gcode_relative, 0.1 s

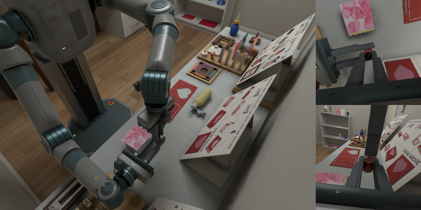R 686 -110 119, -1 100 -8, 100 1 1, 23. L 687 -119 160, 0 0 -100, 5 100 0, 18. Base. Camera 912 -397 778, -39 49 -78, 80 60 -2

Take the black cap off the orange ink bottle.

T1 G91 G1 X0.0 Y0.0 Z0.0 A0.0 B0.0 C0.0 S17.4
T2 G91 G1 X0.2 Y0.5 Z-0.5 A-0.1 B0.0 C10.6 S12.2
